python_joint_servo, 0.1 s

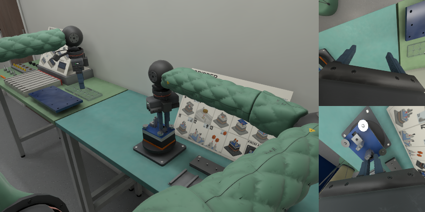R joints 85 29 -84 106 -94 95 26, 725 8 980, 0 0 -100, 77 -64 0, 13. L joints 103 63 -98 98 96 -93 -10, 784 459 1064, 0 0 -100, 71 71 0, 88. Torso joints 643. Camera 6 -388 1487, 77 44 -46, 47 -88 -5
right.servo_j([1.484, 0.501, -1.459, 1.842, -1.634, 1.657, 0.459])
right.gripper.move(0.013)
left.servo_j([1.797, 1.103, -1.703, 1.711, 1.675, -1.618, -0.180])
left.gripper.move(0.088)
torso.move(0.643)

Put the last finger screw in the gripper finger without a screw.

right.servo_j([1.488, 0.500, -1.456, 1.840, -1.629, 1.661, 0.457])
